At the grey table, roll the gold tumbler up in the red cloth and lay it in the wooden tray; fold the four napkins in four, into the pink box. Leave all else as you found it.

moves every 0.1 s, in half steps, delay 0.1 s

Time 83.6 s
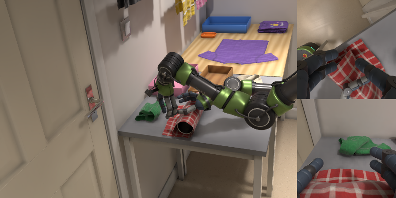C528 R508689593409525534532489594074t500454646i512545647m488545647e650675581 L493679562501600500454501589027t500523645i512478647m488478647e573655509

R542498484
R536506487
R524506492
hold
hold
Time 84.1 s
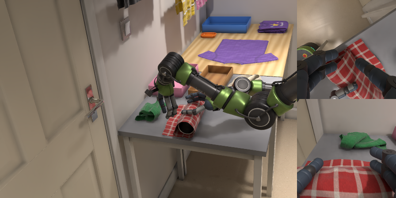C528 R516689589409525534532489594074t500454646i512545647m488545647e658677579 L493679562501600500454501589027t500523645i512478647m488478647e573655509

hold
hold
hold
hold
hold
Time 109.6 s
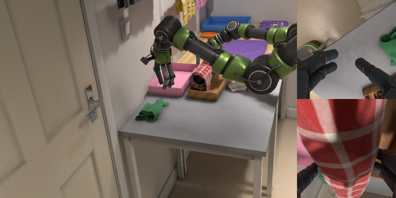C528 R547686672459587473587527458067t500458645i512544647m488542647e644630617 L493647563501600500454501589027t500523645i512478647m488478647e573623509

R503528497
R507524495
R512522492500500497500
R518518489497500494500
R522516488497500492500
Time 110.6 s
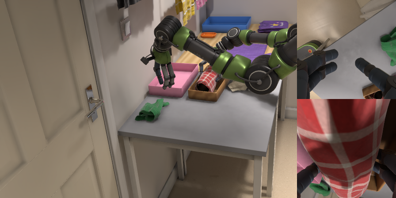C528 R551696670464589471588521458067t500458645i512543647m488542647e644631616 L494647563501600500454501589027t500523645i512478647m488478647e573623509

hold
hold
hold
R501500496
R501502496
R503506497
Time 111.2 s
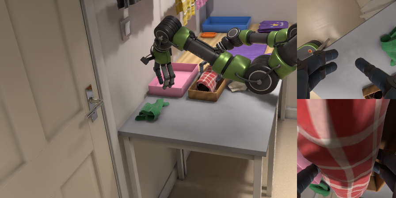C528 R551696670465589470588521458067t500458645i512543647m488542647e644631617 L494647563501600500454501589027t500523645i512478647m488478647e573623509

R501506499
R501506499
R501506499
R503508497t500526495
R503496497
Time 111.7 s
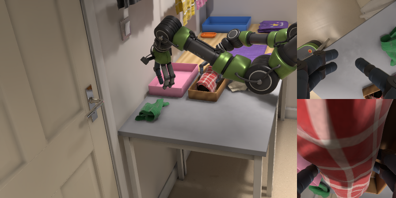C528 R551698670464589470588521458067t500458645i512543646m488542647e644630617 L494646562501600500454501589027t500523645i512478647m488478647e573623509

hold
hold
hold
hold
hold
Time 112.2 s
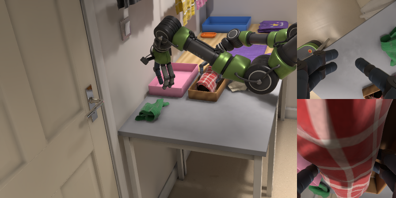C528 R551698670465589470588521458067t500458645i512543646m488542647e644630617 L493647563501600500454501589027t500523645i512478647m488478647e573623509

Rt500523496i500480498m500481497
Rt500511500i500490500m500491500
R499496499t500495501i500503500m500504500
Rt500489501i500508500m500510500
R500498497t500488500i500510500m500511500
Ri500508500
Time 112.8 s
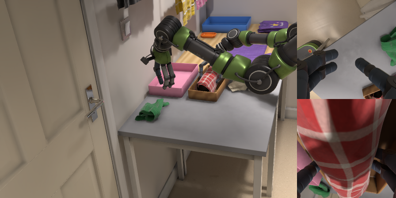C528 R551697670464589470588521458078t500452646i512547647m488547647e644630617 L494647563501600500454501589027t500523645i512478647m488478647e573623509

Rt500497500i500503500m500503500
Rt500499500
hold
hold
R500496500
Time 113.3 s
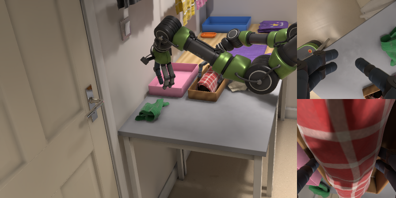C528 R551697670465589470588521458088t500447646i512553647m488552647e644630617 L494647563501600500454501589027t500523645i512478647m488478647e573623509

hold
hold
R499496499
hold
hold
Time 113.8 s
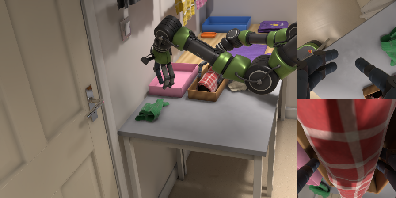C528 R551697670465589470588521458088t500447646i512553647m488552647e643630617 L494647563501600500454501589027t500523645i512478647m488478647e573623509

hold
R504488498
R507478498
R513466498
R514456499
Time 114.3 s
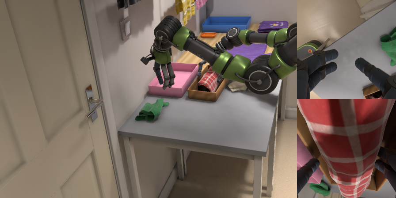C528 R551695670464589470588521458088t500447646i512553647m488552647e644630617 L494647563501600500454501589027t500523645i512478647m488478647e573623509

R517442502
R516430506
R516426509504500504500
R518424513509498508500
R518424516513496512500
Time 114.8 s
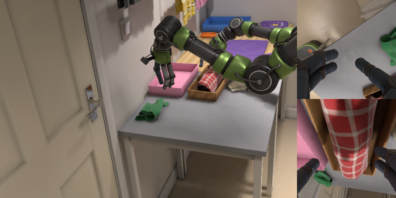C528 R554682672463589472588523458088t500447646i512553647m488552647e647633615 L494647563501600500454501589027t500523645i512478647m488478647e573623509

R516424518518494516500
R518430519524494522500
R518434519527492524500
R516442518525492523500
R513452515519494520500
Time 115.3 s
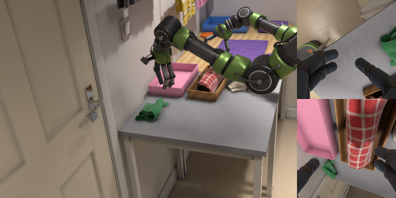C528 R558666677452586484585541467088t500447646i512553647m488552647e652636612 L494647563501600500454501589027t500523645i512478647m488478647e573623509

R511466512515496516500
R509476508511498512500
R504484504507498507500
hold
hold
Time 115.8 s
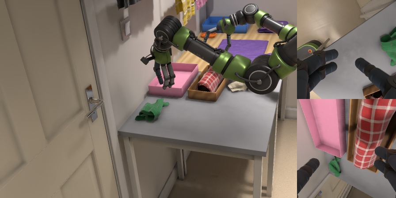C528 R559660679444582491581553474088t500447646i512553647m488552647e655638611 L494647563501600500454501589027t500523645i512478647m488478647e573623509

hold
R506500487501498499500t500508500i500492500m500492500 L511502494t500502500i500498500m500498500
R511502473504496496500t500512500i500489500m500489500 L524504489500502500500
R520502454505492491500t500512500i500489500m500489500 L539510484t500502500i500498500
R525502439505488488500t500512500i500488500m500489500 L551512479500504500500
R533504422506486484500t500512500i500488500m500488500 L568518473500504500500
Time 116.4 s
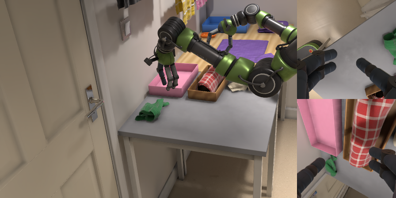C528 R561660675447584491583550478067t500458646i512542647m488542647e657639608 L498648561500600500454501589031t500525645i512477647m488476647e575625508

R538508408508482483500t500512500i500488500m500488500 L578522468500506500500
R542508400509482481500t500512500i500488500m500488500 L585526466500506500500
R542508397508480480500t500503499i500497499m500497499 L586526465500506500500
R542508397508480480500t500511497i500491498m500491498 L588526466500506500500
R542508397509480478500t500502500i500498500m500498500 L588526466500508500500
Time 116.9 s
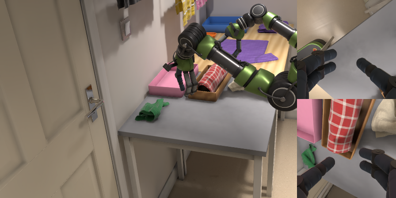C528 R570663654460591490592539492039t500472645i512528646m488529647e663643597 L515653554500600500458500591031t500525645i512476647m488476647e588635502

R543508399509482478500t500510498i500492499m500492499 L586526468
R543508399508482480500t500498502i500499501m500499501 L585524466500506500500
R543508399508480480500t500505499i500496499m500496499 L586524465500506497500
R542508397508480480500t500496502i500501501m500501501 L588526466500506497500
R542508397508480480500t500497500 L588526466499506499500
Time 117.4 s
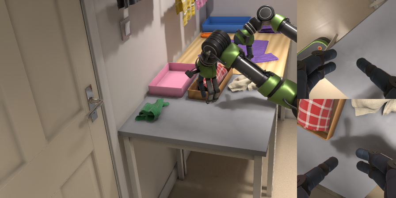C528 R580665632476597493597525508027t500479645i512523646m488523646e670646586 L534659547500600500463500593031t500525645i512476647m488476647e605643493

R542508397508482480500t500496501 L586526468500506500500
R545508397508482480500 L586526468500508500500
R543508399509482481500 L585526466
R539508409508482483500 L576522469500506500500
R532508423506484484500 L567518474
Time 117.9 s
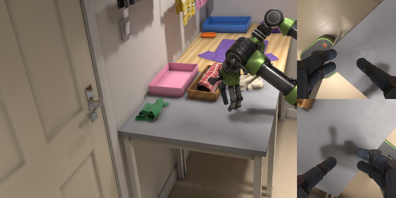C528 R590667610492600497597509523032t500475646i512524647m488524647e680647578 L553665540500600500467500594031t500525645i512476647m488476647e623647483

R526506442505488488500 L552514482500504500500
R518504457502492491500 L538512485
R512502475 L521506492
R505500488500498497500
hold
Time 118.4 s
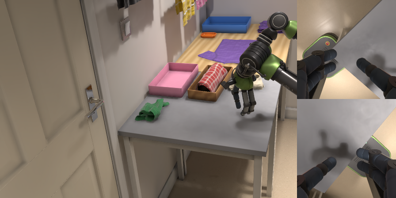C528 R594668599499600500595501530032t500475646i512524647m488524647e685647575 L562668537499600500469500595031t500525645i512476647m488476647e633647477

hold
hold
hold
L501498499500502500500
R503500500
hold
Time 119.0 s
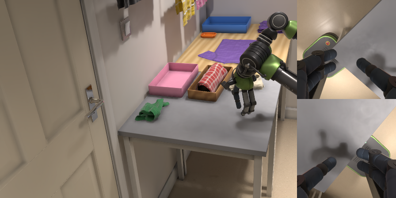C528 R594668599500600500595500531032t500475646i512524647m488524647e685647576 L562667537500600500470500595031t500525645i512476647m488476647e633647477

hold
R503500500 B500502502
B500508508
L503500497 B500516516
B500525525
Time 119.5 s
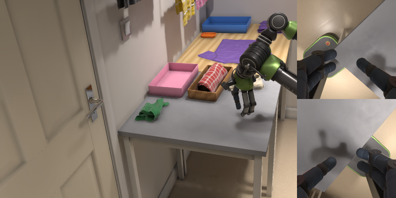C528 R593668597499600500595501532032t500475646i512524647m488524647e684647574 L561667534500600499469500595031t500525645i512476647m488476647e633647475

B500534534
B500542542
B499549549
B498555555
B498560560
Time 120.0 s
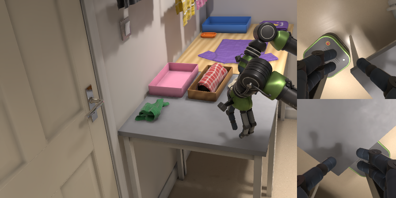C528 R573668565500600500589500546032t500475646i512524647m488524647e668647559 L551668498500600500455500589031t500525645i512476647m488476647e631647453

B498564564
B497567568
B496569570
B497570571
B497570570
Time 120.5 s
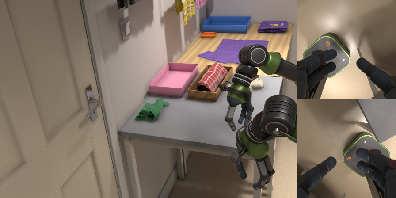C528 R552668507500600500575500566032t500475646i512524647m488524647e647647525 L547668436500600500435500576031t500525645i512476647m488476647e636647414

L503498500 B497568569
B497566567
R503498503 B498562563
B498558558
B498552553
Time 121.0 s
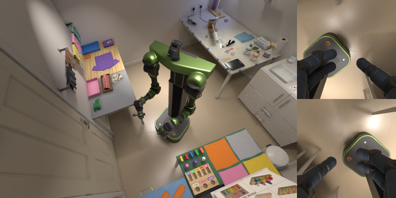C557 R450858403500600500487500599032t500475646i512524647m488524647e487837491 L506858360500600500401500487031t500525645i512476647m488476647e574837421

B499546547
B499538539
B500531531
B500522522
B500514514
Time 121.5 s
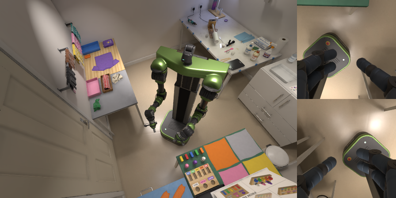C557 R478858378499600500472500596032t500475646i512524647m488524647e503837469 L540858344500600500404500473031t500525645i512476647m488476647e600837414

hold
hold
hold
hold
hold
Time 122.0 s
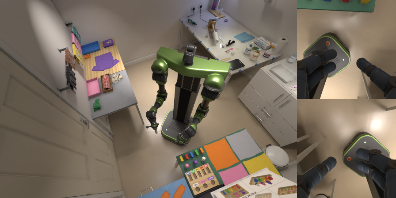C557 R480859376500600500471500596032t500475646i512524647m488524647e506837466 L542858343500600500404500471031t500525645i512476647m488476647e604837413

hold
hold
B500505505
B500513512
B499522521
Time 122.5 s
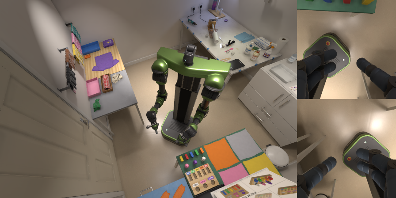C557 R482859375500600499470501595032t500475646i512524647m488524647e506837466 L544858342500600500405500470031t500525645i512476647m488476647e605837413

B499530529
B498538538
B498546544
B497552550
B497557556
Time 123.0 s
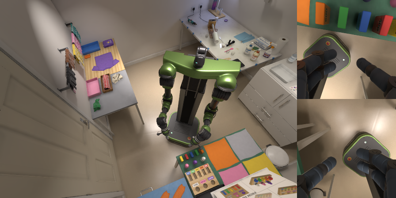C557 R511859357500600500458500591032t500475646i512524647m488524647e520837452 L577858333500600500409500458031t500525645i512476647m488476647e624837411

B496561561
B495565564
B495568567
B495570569
B495571569
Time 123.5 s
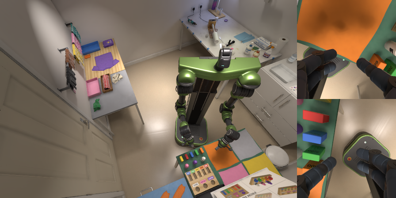C557 R566859336500600500438500578032t500475646i512524647m488524647e553837431 L636858327500600500421500438031t500525645i512476647m488476647e663837415

B494570568
B495568567
B495565564
B496561560
B496556555
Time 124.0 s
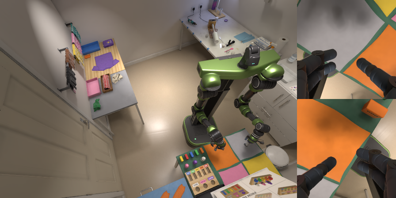C557 R629858328500600500421500561032t500475646i512524647m488524647e593837417 L699858337500600500439500421031t500525645i512476647m488476647e704837428

B497550550
B498544543
B499536536
B499529528
B499520520
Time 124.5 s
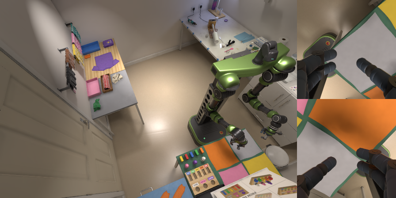C557 R671858331500600500412500547032t500475646i512524647m488524647e622837413 L738858352500600500453500412031t500525645i512476647m488476647e729837443

B500512511
hold
hold
hold
hold
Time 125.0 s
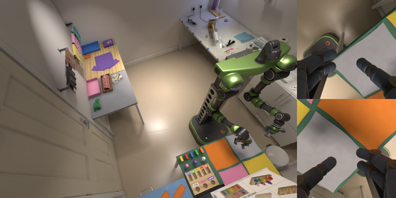C557 R677859332500600500410500544032t500475646i512524647m488524647e629837412 L744858354500600500455500411031t500525645i512476647m488476647e735837447

hold
hold
R501502510 L495502509
R500506518 L485506513
R501514530 L474512521
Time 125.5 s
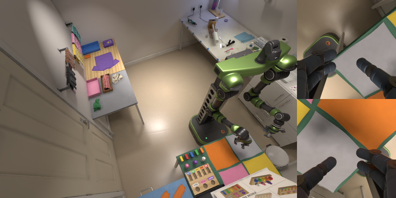C557 R677859333500600500410500544032t500475646i512524647m488524647e629837413 L744858355500600500455500411031t500525645i512476647m488476647e735837447

R502518540502500502500 L465516528
R503526554 L455524536502500500500
R504532560502500502500 L450532543
R504540564 L448540545502498500500
R504546560502500502500 L450546545
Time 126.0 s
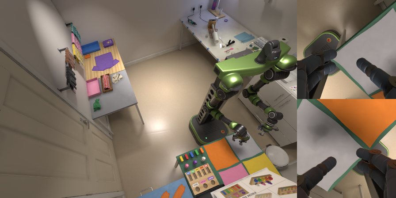C557 R678864343499600501410499544032t500475646i512524647m488524647e624836420 L735863362501600501455501411031t500525645i512476647m488476647e734836456

R501550556 L452550541502498500500
R501554552502498502500 L456556538
R502560546 L461562532
R503564536502500500500 L468566527500500500500
R503570526 L478572518
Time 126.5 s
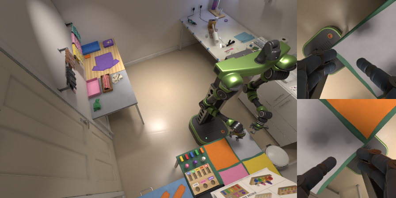C557 R678876354497600502410497544032t500475646i512524647m488524647e616833430 L725875370501600502456502410031t500525645i512476647m488476647e737834469

R500570516 L485574513
R501566508 L493570507500500500500
R500556502 L496560502
R500544500 L500546500
R498532500 L500532500
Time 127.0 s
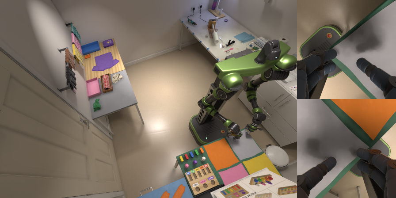C557 R679891357498600503410497544032t500475646i512524647m488524647e613832432 L722891372501600503456503410031t500525645i512476647m488476647e740832472

L500518502
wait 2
R500500500
hold
L500500500
R498506500 L500506498
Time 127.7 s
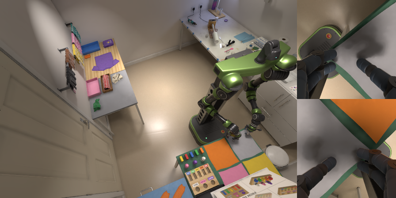C557 R679894357498600503410497544032t500475646i512524647m488524647e613832432 L722894372501600502456503410031t500525645i512476647m488476647e739832472

R498512500 L500510496
R496516498 L499514494
R496514498 L500514496
R498512498 L500510498
R498510500 L500506500
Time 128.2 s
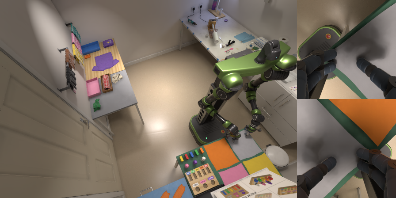C557 R678896356498600503410497544032t500475646i512524647m488524647e613832432 L722896371501600502456503410031t500525645i512476647m488476647e739833471

R498508502 L500506500
R498506502 L500506500
hold
Lt500501501
Rt500498501
Lt500502501
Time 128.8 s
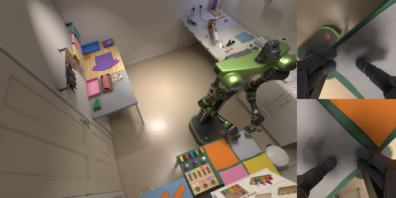C557 R678897356499600502410498544031t500476645i512524647m488524647e613832432 L722897371501600502456502410030t500524645i512476647m488476647e739833471

hold
Lt500503501
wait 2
Rt500504501i500494500m500494500 Lt500497501i500505500m500505500
R500504500500500498500t500504500 L500506500498500500500t500496501
R502506500t500505500m500494500 L500506498t500496500i500505500m500505500
R502506500t500506500i500494500m500494500 L500506498498500500500t500495500i500505500m500505500
R504504500i500494500m500494500 L500506498t500495500i500505500m500505500
R504506500t500506500m500494500 L500504496t500495500i500505500m500505500
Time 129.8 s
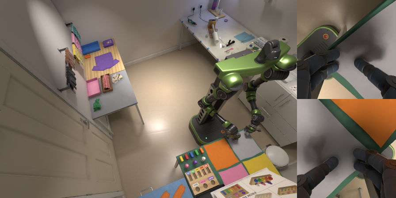C557 R679897356500600501410499544023t500479646i512519647m488518647e613832433 L722897370500600500456500410022t500521646i512481647m488481647e739833471

R504506500t500506500i500494500m500494500 L498506496502500500500t500494500i500505500m500506500
R502506500t500506500i500494500m500494500 L498506496t500494500i500505500m500505500
R502506500t500506500i500494500m500494500 Lt500494500i500505500m500505500
R502506500t500507499i500494499m500494499 L500506498t500494500i500505500m500506500
R502506500t500507499i500494499m500495499 L500506498t500494500i500505500m500506500
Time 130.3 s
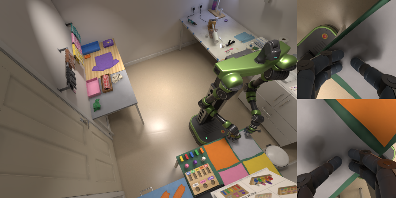C557 R680897355500600501410500544008t500484646i512510647m488509647e613832431 L721897369500600500456500410010t500515646i512488647m488487647e739833470

R502506500t500507500i500496500 L500506498t500494500i500505500m500506500
Rt500506499m500498500 L500506500t500493500i500505500m500505500
Rt500506499i500499500 Lt500494497i500504498m500504498
R498506502t500507497i500495498m500496499 Lt500484492i500512495m500512495
Rt500516492i500488494m500489495 Lt500476486i500518491m500518491
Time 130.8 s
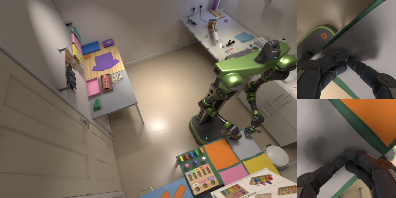C557 R681897355500600501410500544000t500490646i512504647m488504646e614833431 L721897368500600500456499410000t500509646i512495647m488495647e739833469

Rt500523486i500482490m500482490 Lt500476486i500518490m500519490
Rt500523486i500482490m500482490 Lt500479487i500517491m500517491
R498502502t500520488 Lt500481488
Ri500484491 L500502500
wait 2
R500496498 L500496498
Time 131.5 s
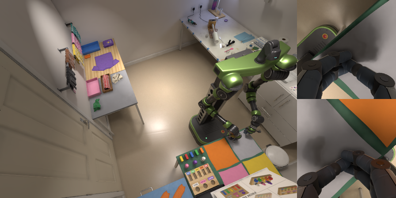C557 R681897355499600502410499544000t500498642i512500644m488500645e614833430 L721897368500600501456500410000t500502642i512499645m488499645e739833469

R502490496 L500490496t500486492i500512494m500512494
R503480494t500513493i500489494m500489494 L501480494t500492496i500507497m500507497
R503472492t500507496i500494497m500494497 L503472492t500499499i500502499m500502499
R503466490t500501499i500499499m500499499 L503468492t500503501i500498501m500498501
R503466490t500496501i500502501m500502501 L503468492
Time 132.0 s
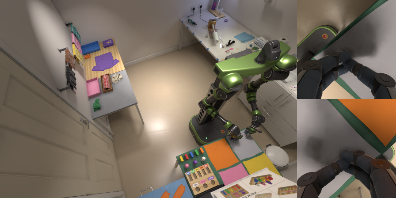C557 R681894354500600502410499544000t500496643i512501645m488501645e614833430 L722894367500600500456500410000t500504643i512498645m488498645e739834468

R503472492i500502501m500502501 L503472492t500501500i500498500
R503478494 L503478494i500499500m500499500
R502488498
L500494500
hold
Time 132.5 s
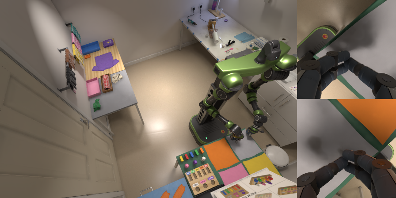C557 R682889352499600502410499544000t500494643i512502646m488502646e616834429 L722889365500600500456500410000t500505643i512497646m488497646e738834467

hold
Rt500497501i500504501m500504501 Lt500504501i500496501m500497501
R498500502498500498500t500484503i500518503m500518503 L498500502498500500500t500517503i500483503m500483503
R498500504t500473503i500525502m500532502 L496500504t500530502i500470502m500470502
R497500506498500496500t500470501i500528501m500533500 L497502506496500502500t500530501i500468500m500467500
R497500508498500496500t500478499i500524499 L495502509496502502500t500522500
R495502509496500496500i500516499 L495504511496502502500t500511499
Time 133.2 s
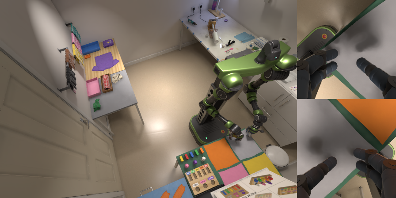C557 R682889353501600501410500544038t500471647i512523648m488528648e615833430 L722889366500600499456499410040t500530646i512473648m488473648e739834468

R495504509496500496500t500496500m500504499 L495504511496502502500m500495499
R495506511495500494500 L495506509494500503500t500501500m500499500
R495506509497502494500 L495508509494500503500
R495508511497502494500 L495508509494500503500
R497512508 L497510508
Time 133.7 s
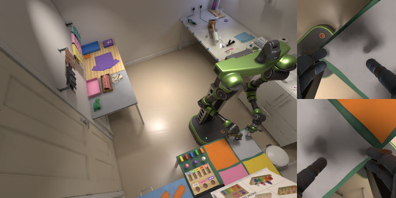C557 R681890354504600498410504544062t500459646i512539647m488539647e613832433 L721890367498600496456495411063t500541646i512461647m488461647e739833471

R497514506498500496500 L497512506
R498516504498500498500 L498516504498502500500
R498516502 L498516502
R500514500 L500514502
R500512500 L500510500500500500500
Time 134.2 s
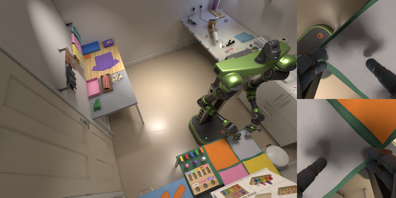C557 R680893356506600497411507545062t500460646i512539647m488539647e611831435 L720893369497600494455493411062t500540646i512461647m488461647e740832473

R500510500 L500508500
R500508502 L500506500
hold
hold
hold
